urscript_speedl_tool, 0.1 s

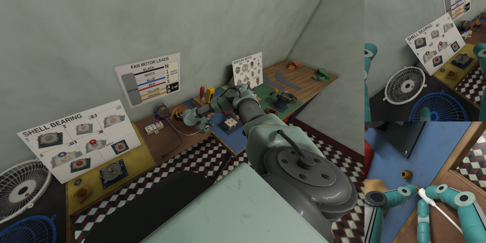R 176 663 562, 56 74 36, -62 67 -41, 15, tips 0 -23 147, 13 2 145, -10 2 144. L -568 300 -136, 2 25 97, 98 -21 3, 142, tips 0 82 147, 71 -41 147, -71 -41 147. Base. Head -33 48. Camera 675, 0 74 68, 100 0 0

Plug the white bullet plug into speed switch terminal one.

speedl(in_tool([0.000, 0.000, 0.000, 0.00, 0.00, 0.00]), a=5) # right
rq_move(231) # right
set_thumb([0.000, 0.056, 0.000]) # right
set_index([0.023, 0.008, 0.006]) # right
set_middle([-0.137, 0.078, 0.069]) # right
speedl(in_tool([0.000, 0.000, 0.000, 0.00, 0.00, 0.00]), a=5) # left
rq_move(0) # left
set_thumb([0.000, 0.000, 0.000]) # left
set_index([0.000, 0.000, 0.000]) # left
set_middle([0.000, 0.000, 0.000]) # left
set_base([0.000, 0.000, 0.00])
set_head([0.00, 0.00])
